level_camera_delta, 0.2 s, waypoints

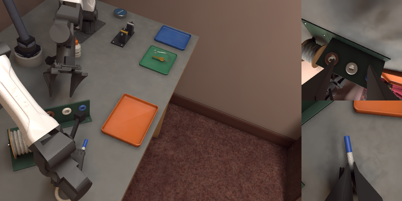R -86 751 448, 21 88 42, 98 -17 -12, 8. L -181 731 656, 8 67 -74, 90 28 35, 62. Camera 802, 12 73 67, 99 -16 0

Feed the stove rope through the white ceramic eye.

R492498511503489492495
